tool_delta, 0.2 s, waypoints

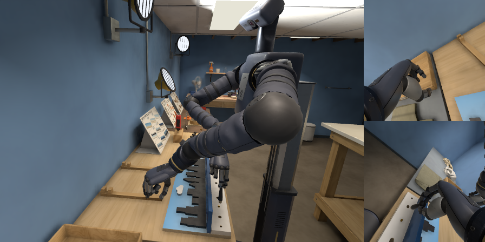R 177 444 672, -1 99 -12, -9 -12 -99, 14, tips 15 31 124, 24 59 125, 6 61 125, -10 43 56, -22 42 51. L -80 432 569, -11 99 -1, 99 11 9, 19, tips 15 -23 124, 16 -70 125, 6 -43 74, -10 -40 66, -22 -39 60. Base. Camera 614, 1 27 96, 100 -4 0

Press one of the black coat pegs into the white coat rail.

R494527522510500502486t502517495i498491497m500492497r500499500l500500500 L501500499500500500501t500501500i500500500m500500500r500500500l500500500 B500500500
